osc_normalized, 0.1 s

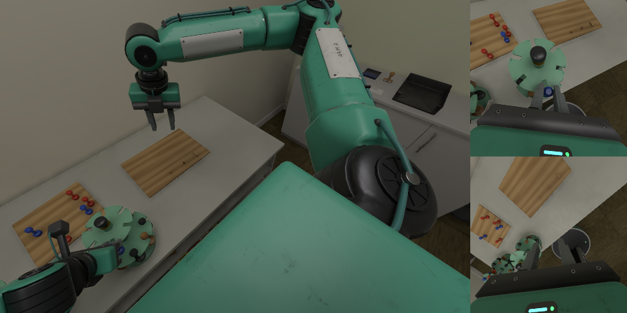R 545 -208 401, 7 8 -99, -55 -83 -11, 39. L 437 75 228, 48 -32 -82, -55 -83 0, 19. Base. Camera 109 -55 770, 44 -45 -78, -71 -70 0

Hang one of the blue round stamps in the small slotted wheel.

[0.000, 0.000, 0.000, 0.000, 0.000, 0.000, 0.29, 0.041, -0.002, 0.000, 0.001, 0.001, -0.007, 0.74, 0.000, 0.000, 0.000]
